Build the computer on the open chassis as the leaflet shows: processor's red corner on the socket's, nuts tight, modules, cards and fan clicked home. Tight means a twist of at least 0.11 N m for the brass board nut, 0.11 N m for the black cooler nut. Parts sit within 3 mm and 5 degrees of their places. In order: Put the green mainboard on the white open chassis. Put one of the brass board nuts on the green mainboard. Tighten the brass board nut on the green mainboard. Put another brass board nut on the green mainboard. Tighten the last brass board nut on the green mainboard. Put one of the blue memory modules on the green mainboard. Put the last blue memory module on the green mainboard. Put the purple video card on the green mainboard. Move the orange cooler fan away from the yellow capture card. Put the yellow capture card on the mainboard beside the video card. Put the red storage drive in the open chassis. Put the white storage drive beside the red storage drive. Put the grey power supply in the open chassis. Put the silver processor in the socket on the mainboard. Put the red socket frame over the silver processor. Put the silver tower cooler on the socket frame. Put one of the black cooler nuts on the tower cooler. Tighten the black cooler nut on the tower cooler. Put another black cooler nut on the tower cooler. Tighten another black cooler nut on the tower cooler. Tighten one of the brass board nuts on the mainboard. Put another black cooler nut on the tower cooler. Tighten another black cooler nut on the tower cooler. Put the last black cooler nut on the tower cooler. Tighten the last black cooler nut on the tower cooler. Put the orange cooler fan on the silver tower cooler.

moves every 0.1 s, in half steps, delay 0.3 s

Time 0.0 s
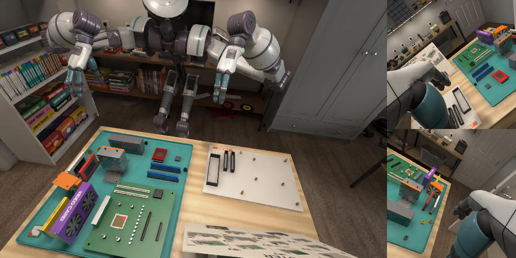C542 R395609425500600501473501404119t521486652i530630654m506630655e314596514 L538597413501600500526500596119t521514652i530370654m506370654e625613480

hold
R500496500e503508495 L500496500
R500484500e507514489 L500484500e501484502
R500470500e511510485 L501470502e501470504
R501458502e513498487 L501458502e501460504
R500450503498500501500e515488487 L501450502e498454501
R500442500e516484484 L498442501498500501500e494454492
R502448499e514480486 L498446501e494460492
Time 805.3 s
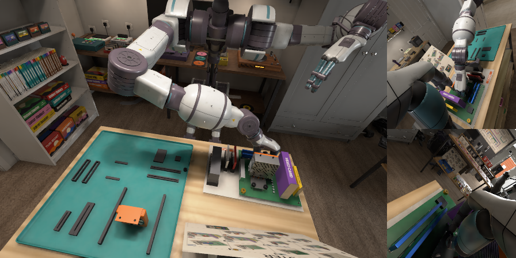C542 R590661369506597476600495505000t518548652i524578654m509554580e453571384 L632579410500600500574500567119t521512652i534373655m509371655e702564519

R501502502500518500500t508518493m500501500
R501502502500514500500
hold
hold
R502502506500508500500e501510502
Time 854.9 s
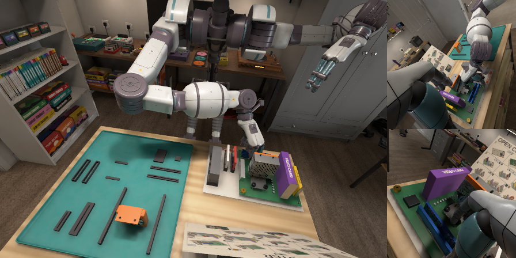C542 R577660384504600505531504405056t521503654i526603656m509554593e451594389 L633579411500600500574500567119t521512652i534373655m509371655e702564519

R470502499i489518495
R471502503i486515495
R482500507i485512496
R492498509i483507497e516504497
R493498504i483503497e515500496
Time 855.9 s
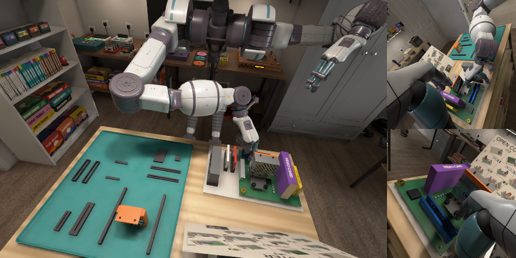C542 R573660390504600505531504405063t521503653i518619653m509554593e448595391 L632579411500600500575500567119t521512652i534373655m509371655e702564519

R502468499500500500500t500507500i502488501
R503466497497488500500t500510500i502486501
R506474492494478499500t500510500i502488501
R507486489493474501500t500510500i501489500e486468496
R507494486493472501500t500509500i501489500e485470497
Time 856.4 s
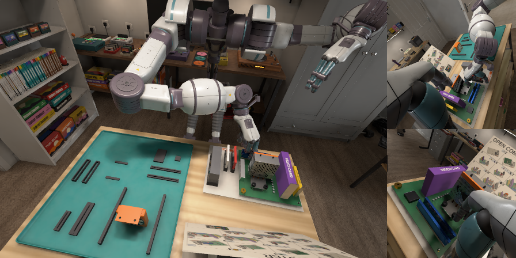C542 R573656389504600505529503404056t521506654i519611654m509554593e449593390 L632579410500600500574500567119t521512652i534373655m509371655e702564519

R507498486494470499500t500509500i501489500e484474500
R507500486496470501500t500509500i501489500
R507498489496472501500t500509500i501488500
R507498489493472501500t500510500i501489500
R508498488493470501500t500511500i500495500
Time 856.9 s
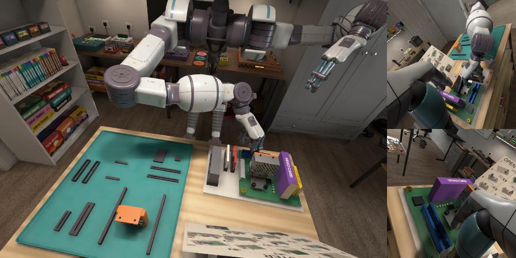C542 R575653386503600500551498414033t521520654i522593655m509554593e446586389 L632579411500600500574500567119t521512652i534373655m509371655e702564519

R508500488496470501500t500506500
R505500488496472501500t501503499i501495499m500500499e493470498
R505498488494472502500t500500499i500498500m499500500
R508498488494472502500t500503500m500499500
R508498488494472502500t500503500i500499500m500500499
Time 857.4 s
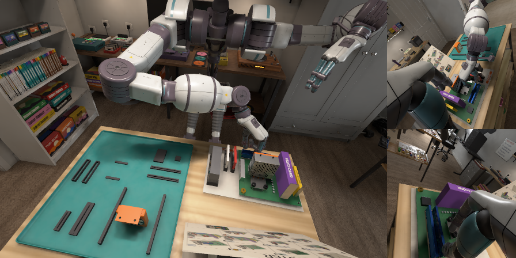C542 R577652383501600494573495432013t521534654i523580655m509554593e443580389 L632579411500600500574500567119t521512652i534373655m509371655e702564519

R505500491496472501500t500500501i500500501m501500500
R504500489496472501500t500502500i500500501
R502502490496470501500i500501500m500500501e500462497
R501504492496470501500e500458497
R498504491496472498500
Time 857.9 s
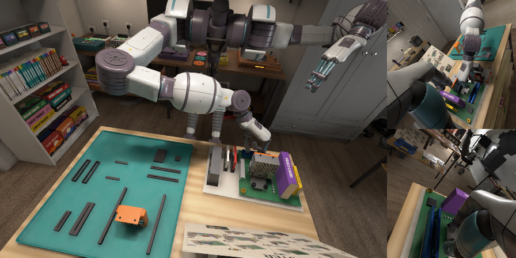C542 R579652379501599489589494454009t522537653i523578655m509554592e443572388 L632579411500600500574500567119t521512652i534373655m509371655e702564519

R498506494496472498500
R496504493496472498500
R498504491496472498500
R498506494496472498500
R499506493494472499500
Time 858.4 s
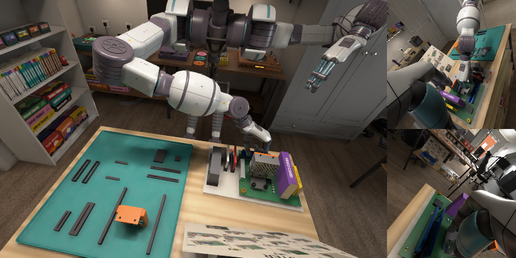C542 R579653377504599485598493480008t522538653i523578655m509554593e443563387 L632579411500600500574500567119t521512652i534373655m509371655e702563519

R499504493496470501500e539428494
R498504491496472501500e540434495
R498504491494474499500e531454497
R495506491493474501500e512492498
R496506493493472501500
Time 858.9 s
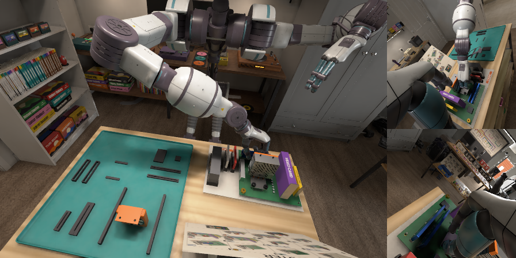C542 R579655375510598482599492507008t522538653i523578655m509554593e448548386 L632579410500600500574500567119t521512652i534373655m509371655e702563519

R498506494493472501500
R498512494494476499500
R498522494494480499500
R501526494496488501500
R502524496498496501500e504520499
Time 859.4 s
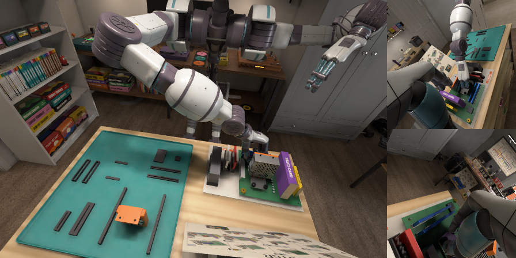C542 R578656373515597478594493533008t522538653i523578655m509554593e449550385 L632579411500600500574500567119t521512652i534373655m509371655e702564519

R500514497e504506499
Re500502500
hold
hold
Rt500501500i500499500
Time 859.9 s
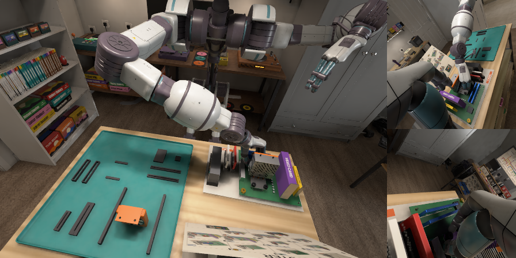C542 R578661371516596477591494542008t522538653i523578655m509554593e447560386 L632579410500600500574500567119t521512652i534373655m509371655e702564519

Rt500505500i501495500
hold
Rt500505500i500499500
Rt500505500i500501500
Rt500505498i501493498m500500499
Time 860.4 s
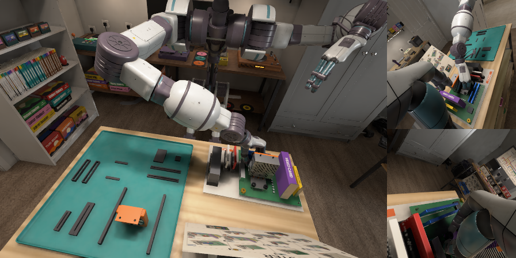C542 R578661371516596477591494542005t522540653i524577655m509554593e447560386 L632579410500600500574500567119t521512652i534373655m509371655e702564519

Rt501511496i502485496m500500496
Rt501517494i503478493
Rm500500496
R501500502m500500496
R503502503t502517494m500500496
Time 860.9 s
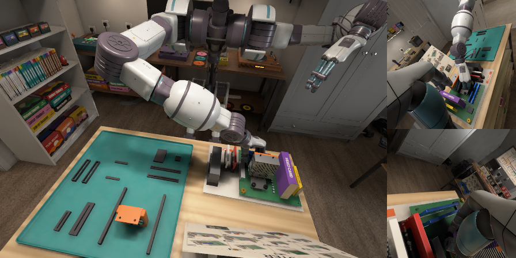C542 R578661371517596477591494542000t522544653i524575655m509554591e447560386 L632579410500600500574500567119t521512652i534373655m509371655e702564519

R503502500500506500500i503482494m500500496
R503502500500514500500i503483494m500500496e513472497
R503502500500518500500e513468497
R501500502500518500500t504518494m500500496e513470497
R501502502500518500500e504484499
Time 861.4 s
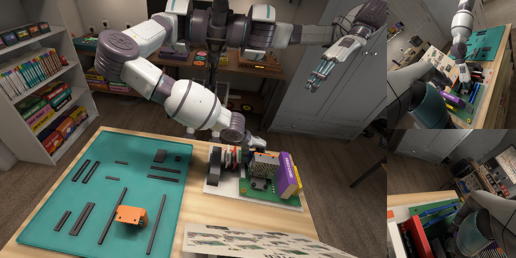C542 R579661372516596477592494539000t520543653i524573655m509555585e448559385 L632579410500600500574500567119t521512652i534373655m509371655e702564519

R500502500500518500500t505519494m500501497
R501502502500516500500
R502502499500516500500
R502502499500512500500
Rt507519494i502485495m500500499
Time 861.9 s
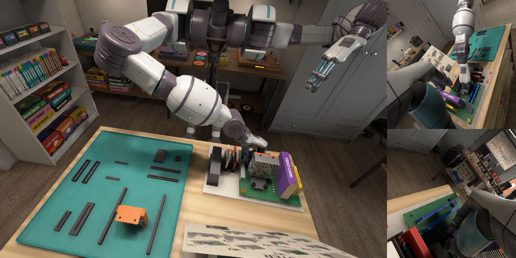C542 R579661372512596475597494523001t519543653i525572654m509555580e449554385 L632579411500600500574500567119t521512652i534373655m509371655e702564519

hold
hold
R501502502500508500500
R501502502500516500500
R501502502500518500500
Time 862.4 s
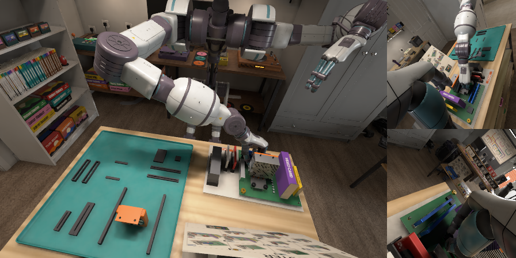C542 R579661372510596474598494516001t520542653i524572654m509556579e446560386 L632579411500600500574500567119t521512652i534373655m509371655e702564519

R503502500498516501500
R503502500498510501500t506520494
hold
R500502500
hold
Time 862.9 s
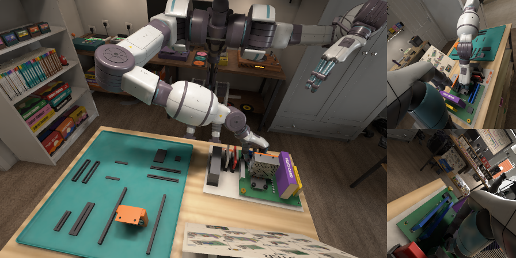C542 R579661372507596473600494503001t520542653i524572655m509556579e443571387 L632579411500600500574500567119t521512652i534373655m509371655e702564519

R500502500500502500500
R501502502500508500500
R501502502500514500500
R501502502500518500500
R503502500500518500500e501530504
R503502500500518500500
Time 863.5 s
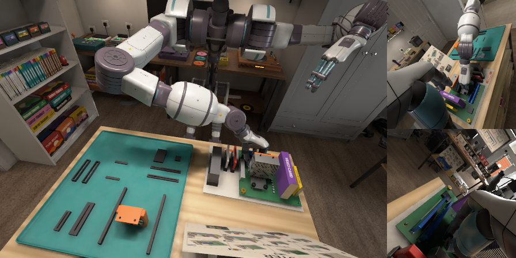C542 R579661372506596472600494500001t521542653i524572655m509556579e442573388 L632579411500600500574500567119t521512652i534373655m509371655e702564519

R503502500500518500500
R503502500498518501500
R503502500498516501500t506519494i502485495
R501502502500510500500
R501502502
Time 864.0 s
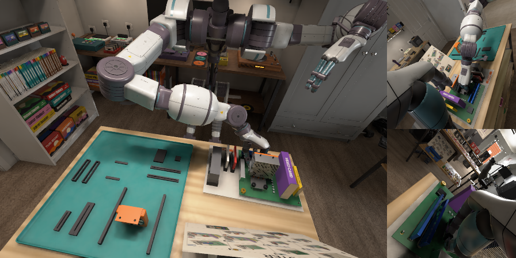C542 R579661372502596472598494484001t521542653i524572655m509556579e441581389 L632579411500600500574500567119t521512652i534373655m509371655e702564519

Rt506520493
hold
R503502500500502500500
R503502500500508500500
R503502500500514500500
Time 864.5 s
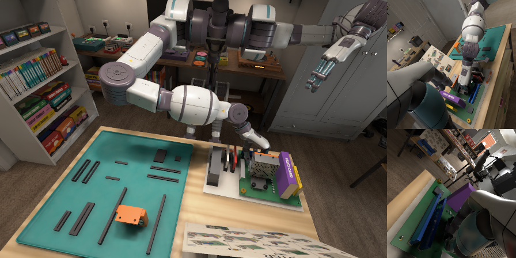C542 R579661372499596472597494476001t521542653i524573655m509556579e442585390 L632579410500600500574500567119t521512652i534373655m509371655e702564519

R503502500501518502500
R503502500500520503500
R503502500498520501500
R503502500500518500500
R503502500500512500500
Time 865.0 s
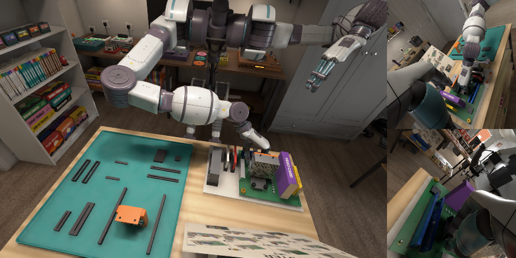C542 R579661372497596473594494467001t522543653i524573655m509556579e443588391 L632579411500600500574500567119t521512652i534373655m509371655e702564519

hold
hold
R500500500
hold
hold
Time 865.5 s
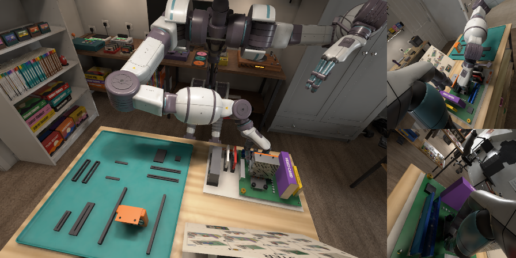C542 R579661372493596473589494455001t522543653i524573655m509556579e445593391 L632579411500600500574500567119t521512652i534373655m509371655e702564519

hold
R500500500
hold
hold
hold
Rt504518494
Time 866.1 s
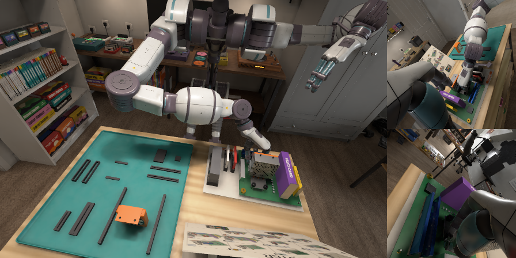C542 R579661372493596473589494456001t523543653i524573655m509556579e445593391 L632579411500600500574500567119t521512652i534373655m509371655e702564519

Rt502509498i501493498
Rt500499500i500499500
Ri500501500
hold
Rt501500500i500501500
Rt501499500i500501500
Rt500497500i499503500
Rt500497499i499504499
Rm500500501
Rt500499500i500501500m500500502
R500500500500496500500t499500500m500499509
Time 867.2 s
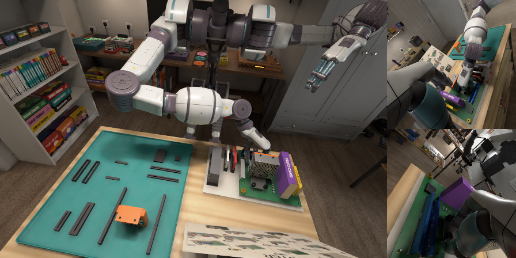C542 R579661372493596473589494456006t523539653i523577655m509556579e445593391 L632579411500600500574500567119t521512652i534373655m509371655e702564519

R503500500500490503500m500499506
R501500502501482504500t499500500m500499509
R500498500503472500500m500500507
R497496500502466499500
R497496500502466499500e485450494
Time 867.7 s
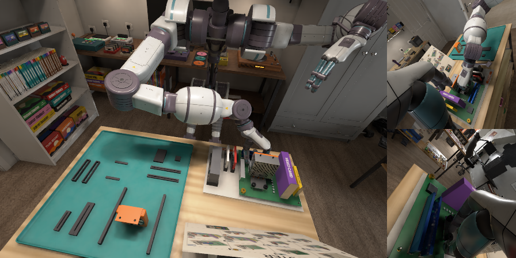C542 R579661372493596472592495460008t522538653i523579655m509554586e445592391 L632579411500600500574500567119t521512652i534373655m509371655e702564519

R497498500502466499500
R499498498500464497500
R497500500500464497500m500500501
R497500500500464497500
R497500500499464498500
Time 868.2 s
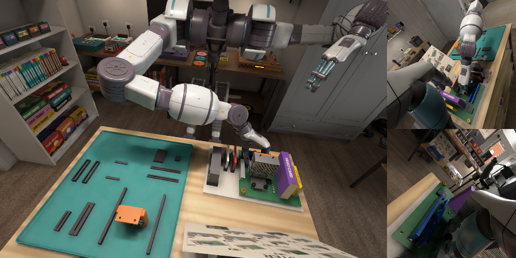C542 R579661372502596472599495490008t522538653i523578655m509554592e442580389 L632579411500600500574500567119t521512652i534373655m509371655e702563519

R498500501499464498500
R497500500499466498500
R497500497497468500500e520456493
R496502495494470499500
R498506501496466498500
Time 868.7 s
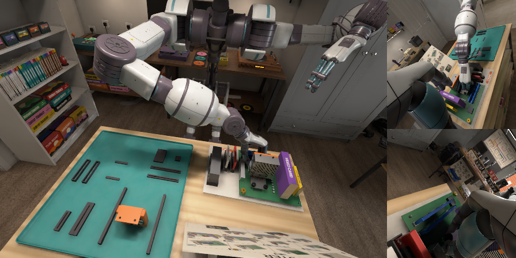C542 R579661372513595473597493524008t522538653i523578655m509554593e445562386 L632579410500600500574500567119t521512652i534373655m509371655e702563519

R499502498496472498500
hold
R500500500498496501500
hold
hold
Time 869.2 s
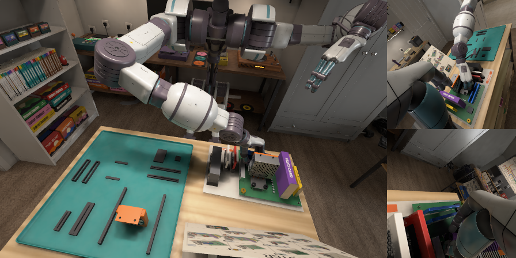C542 R579661372522594473587494549008t522538653i523578655m509554593e444565387 L632579410500600500574500567119t521512652i534373655m509371655e702564519

hold
Ri500498500
Rt500504500i501494500
hold
Ri501494500
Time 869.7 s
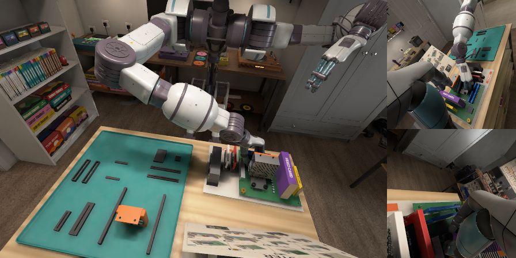C542 R579661372521594473587495549008t522538653i523578655m509554593e444565387 L632579411500600500574500567119t521512652i534373655m509371655e702563519

Rt500501500i500499499
Rt500505499i501492498m500500499
Rt501512496i502486495m500499496
Rt501518494i503480493
Rm500500496
R500500500t502517495i503481493m500500496
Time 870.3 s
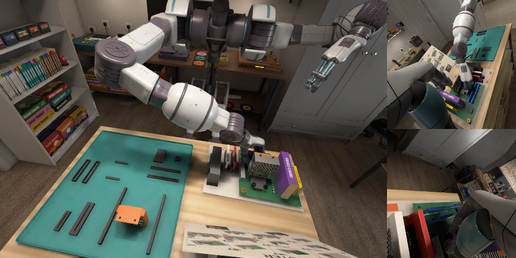C542 R579661372521594473587495549004t522540653i524574655m509554593e444565387 L632579411500600500574500567119t521512652i534373655m509371655e702563519

Rm500500496
R502502499500506500500m500500496
R502502499500514500500m500500496
R500500500500518500500
R500500500500518500500m500500496
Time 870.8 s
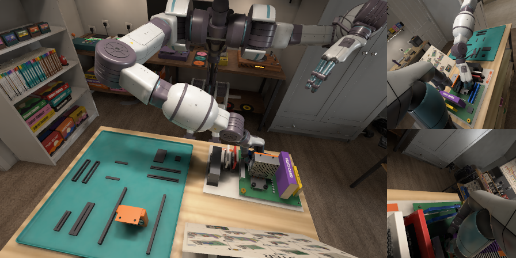C542 R579662372521594473587494549001t521542653i524572655m509554586e444566387 L632579411500600500574500567119t521512652i534373655m509371655e702563519

hold
hold
Rt505518494i503483494m500501498
hold
R500502497500502500500e497506500
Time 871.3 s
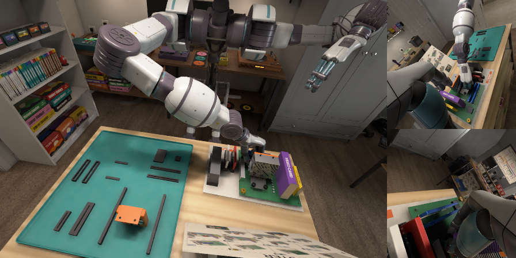C542 R579662372518594471593494538001t520542653i524571654m509554581e448555385 L632579411500600500574500567119t521512652i534373655m509371655e702563519

R500502500500508500500e496510501
R500502500500514500500
R501502502498516501500
R500502500498516501500
R500502497500512500500
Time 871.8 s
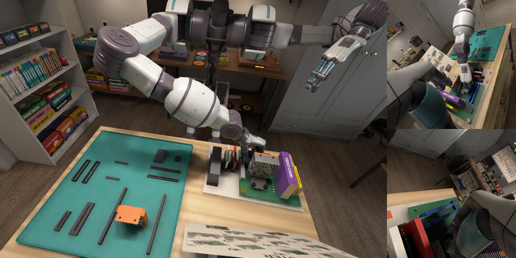C542 R579662372517594471593494535001t520542653i525572655m509555579e447557385 L632579411500600500574500567119t521512652i534373655m509371655e702564519

hold
hold
R502504499498508501500
R502504499498516501500t506519494i502484494m500501500
R500504500500518500500
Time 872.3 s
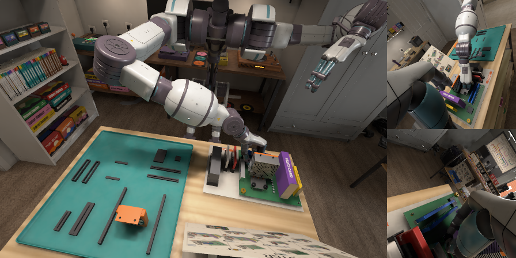C542 R579661372514594469597494525001t520541653i525571655m509555579e444563387 L632579411500600500574500567119t521512652i534373655m509371655e702564519

R500504497500518500500
R500504497498512501500
hold
hold
R500504500500508500500
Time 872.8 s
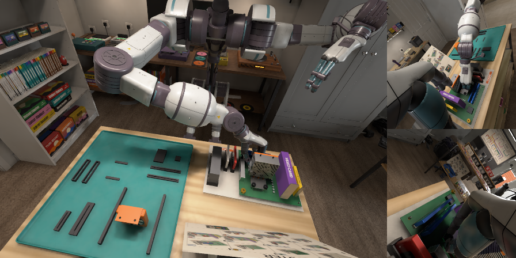C542 R579661372510594468599494513002t521541653i524571654m509556579e441573388 L632579411500600500574500567119t521512652i534373655m509371655e702564519

R500504500500514500500
R500504500498518501500
R502504499498518501500
hold
R500504500500504500500
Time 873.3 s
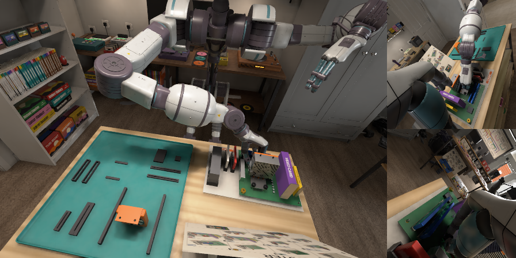C542 R579661372508594467600494505002t521541653i524571655m509556579e440581390 L632579411500600500574500567119t521512652i534373655m509371655e702564519

hold
hold
R500504500500508503500
R502504499500514503500
R502504499500518500500
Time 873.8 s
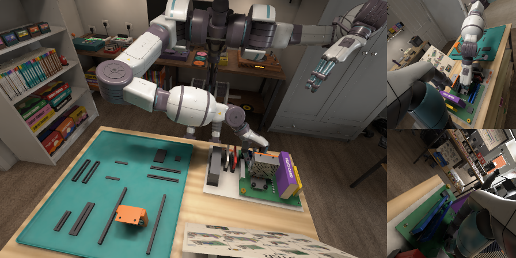C542 R579661372505594466600493498002t521541653i524571654m509556579e439584391 L632579411500600500574500567119t521512652i534373655m509371655e702564519

R502504499500518500500
hold
hold
hold
R500504500500508500500
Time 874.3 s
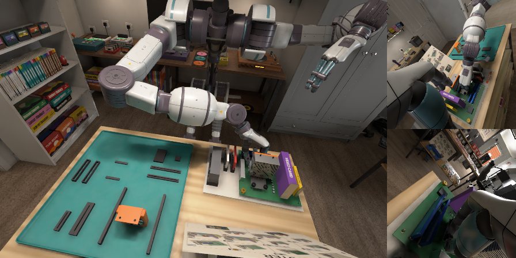C542 R579661372501594466599494486002t521541653i524571654m509556579e440590392 L632579411500600500574500567119t521512652i534373655m509371655e702564519

R500504500500516500500e510518502
R502504499500518503500
R502504499500516503500
R500504500500512500500
R500504500
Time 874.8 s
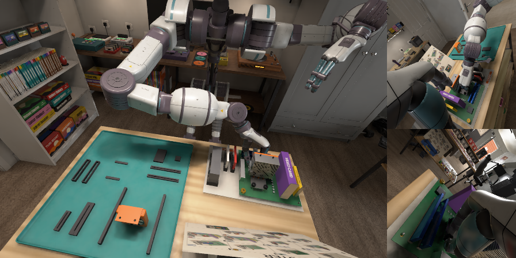C542 R579661372499594466598493479002t521541653i524571655m509556579e441592392 L632579411500600500574500567119t521512652i534373655m509371655e702564519

hold
hold
R500504500500506503500t506519494i502485495
R502504499500514503500
R502504499500518500500
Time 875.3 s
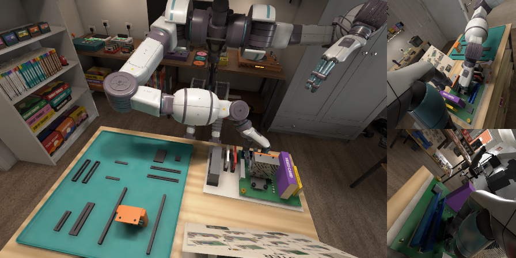C542 R580661372496594466596493471002t521541653i524571654m509556579e442595393 L632579411500600500574500567119t521512652i534373655m509371655e702564519

R500504500500518500500
hold
hold
hold
R501504502501508502500
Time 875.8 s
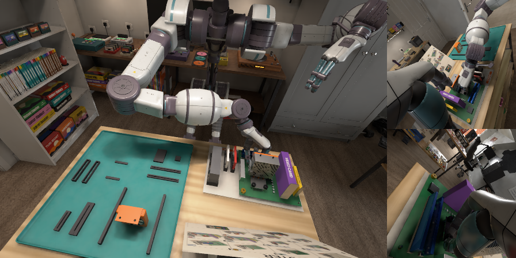C542 R579661372492594466592493460002t522542653i524572655m509556579e445599393 L632579411500600500574500567119t521512652i534373655m509371655e702564519

R503504500501516502500
R503504500500520500500
R503504500500518500500
hold
R500504500500504503500
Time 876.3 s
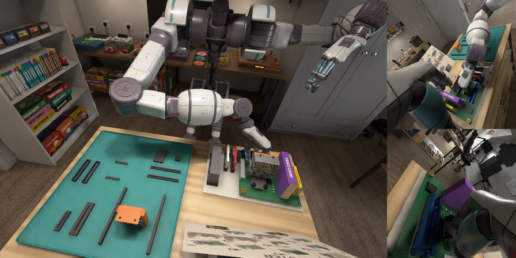C542 R580661372490594467589494454002t523542653i524572655m509556579e447601393 L632579411500600500574500567119t521512652i534373655m509371655e702564519

hold
hold
R500500500500500500500
hold
hold
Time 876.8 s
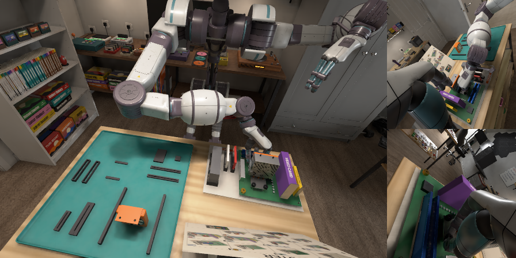C542 R580661372487594468584494446002t523542653i524572655m509556579e449603393 L632579411500600500574500567119t521512652i534373655m509371655e702564519

hold
Rt502516495i502486495
Rt501507498i501494498
Rt500499500i500501500
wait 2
Rt501499500i500501500
Rt501498500i500502500
Rt501497500i500503500
